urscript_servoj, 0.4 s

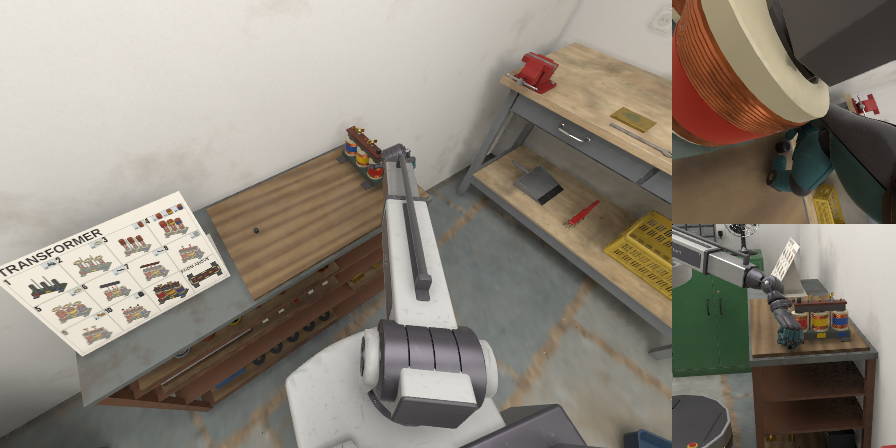R joints 23 76 159 -30 -44 20, 686 -346 18, -16 -25 -96, 83 -56 1, 11, tips 17 27 104, 17 69 105, 6 36 86, -9 31 78, -18 32 70. Torso joints 689. Base. Camera 22 148 837, 54 -18 -82, -32 -95 0
servoj([0.4089, 1.3245, 0.159, -0.5158, -0.7639, 0.3557])
rq_move(225)
set_thumb([0.017, 0.027, 0.104])
set_index([0.017, 0.069, 0.105])
set_middle([0.006, 0.036, 0.086])
set_ring([-0.009, 0.031, 0.078])
set_little([-0.018, 0.032, 0.070])
set_torso([0.689])
set_base([0.000, 0.000, 0.0000])

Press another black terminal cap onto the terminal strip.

rq_move(246)
set_thumb([0.017, 0.032, 0.104])
set_index([0.019, 0.062, 0.105])
set_ring([-0.009, 0.031, 0.077])
set_base([0.000, 0.000, -0.0001])
